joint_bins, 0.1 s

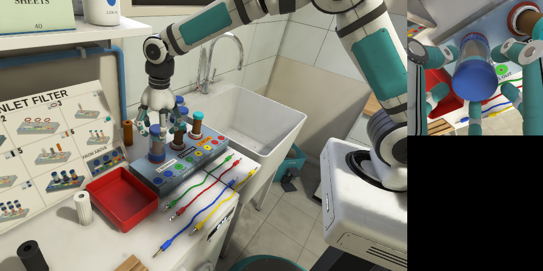R joints -2 38 87 0 55 -167, 663 18 166, 0 0 -100, -98 20 0, 70, tips 0 -43 146, 40 -13 146, 25 35 146, -25 35 146, -41 -13 146. Torso joints 746. Base. Camera 350 576 599, 23 -79 -57, -92 -36 14

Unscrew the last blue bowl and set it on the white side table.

128 128 128 128 127 128 113 128 128 129 128 128 129 128 128 128 128 128 128 128 128 128 128 128 128 128
